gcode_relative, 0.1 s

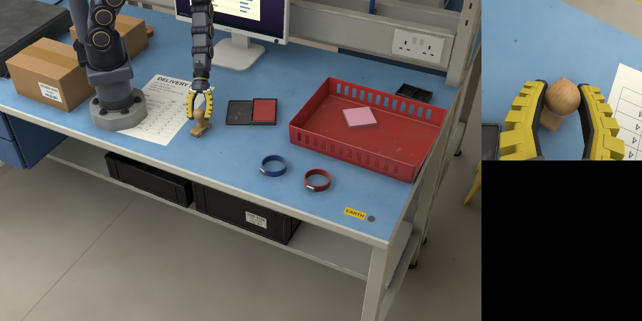R 208 -156 60, -29 -70 -66, -93 38 1, 28. Camera 20 -1390 998, 17 72 -67, 96 -28 -5

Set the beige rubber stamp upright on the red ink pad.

G91 G1 X0.4 Y0.2 Z0.8 A0.0 B0.0 C0.0 S21.9
